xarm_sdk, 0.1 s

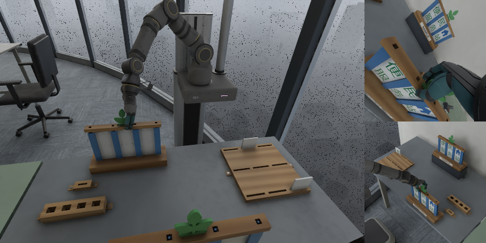R 434 -362 197, 0 -24 -97, 100 2 -1, 21, tips 13 23 104, 17 56 105, 3 56 105. Base. Camera 1049 -266 625, -81 14 -57, 16 99 2
arm.set_servo_cartesian([433.7, -362.4, 197.1, -179.5, 14.2, 91.3])
arm.set_gripper_position(216)
arm.move_thumb(12.9, 22.6, 104.0)
arm.move_index(17.2, 55.6, 104.7)
arm.move_middle(3.4, 55.9, 104.8)
base.move(0.0, 0.0, 0.0)

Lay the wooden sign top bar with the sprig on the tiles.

arm.set_servo_cartesian([433.3, -362.6, 193.8, -179.6, 13.9, 91.2])
arm.set_gripper_position(62)
arm.move_thumb(14.2, 43.6, 97.1)
arm.move_index(16.9, 41.7, 100.1)
arm.move_middle(3.7, 48.3, 102.1)
